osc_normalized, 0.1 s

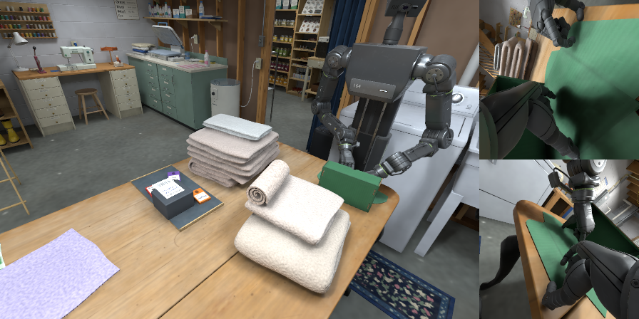R 237 43 2, 13 10 -99, 74 65 17, 24, tips 17 13 91, 14 62 91, 5 37 63, -8 34 56, -17 33 50. L 359 144 9, 43 6 -90, -15 99 0, 63, tips 9 12 102, 10 -91 103, 5 -37 62, -8 -34 56, -18 -33 50. Base. Camera 1342 330 654, -63 -59 -51, -70 71 3

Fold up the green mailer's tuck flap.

[0.002, 0.001, 0.018, 0.000, 0.000, 0.000, 0.47, 0.000, 0.000, 0.000, 0.000, 0.000, 0.000, 0.000, 0.000, 0.000, 0.000, 0.000, 0.000, 0.000, 0.000, 0.000, 0.000, 0.000, 0.000, 0.000, 0.000, 0.000, -0.50, 0.006, -0.001, 0.002, 0.000, 0.000, 0.000, 0.000, 0.000, 0.000, 0.000, 0.000, 0.000, 0.000, 0.000, 0.000, 0.000, 0.000, 0.000]
